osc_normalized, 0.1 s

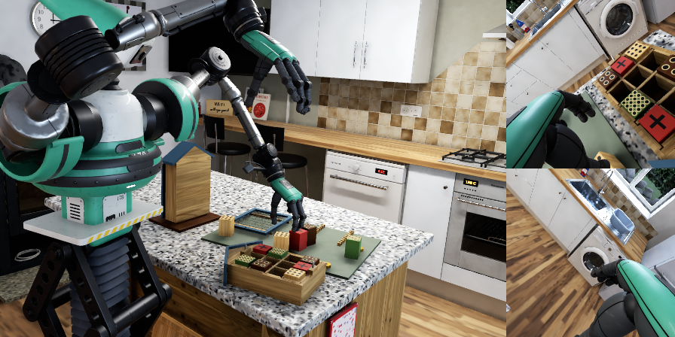R 430 7 526, 0 0 -100, 100 0 0, 96, tips 15 -12 123, 21 106 124, 4 106 125, -13 107 122, -28 104 102. L 289 440 124, 0 -2 -100, -97 22 -1, 64, tips 15 -7 125, 24 -86 126, 6 -86 126, -10 -40 65, -22 -40 58. Base. Camera 797 -815 608, -43 87 -23, 89 45 5

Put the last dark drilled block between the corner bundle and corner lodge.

[0.000, 0.000, 0.000, 0.000, 0.000, 0.000, -1.00, 0.000, 0.000, 0.000, 0.000, 0.000, 0.000, 0.000, 0.000, 0.000, 0.000, 0.000, 0.000, 0.000, 0.000, 0.000, -0.011, 0.139, 0.001, 0.001, 0.000, -0.035, -0.34, 0.000, 0.000, 0.000, 0.000, 0.000, 0.000, 0.000, 0.000, 0.000, 0.000, 0.000, 0.000, 0.002, 0.001, 0.006, 0.000, 0.000, 0.000]
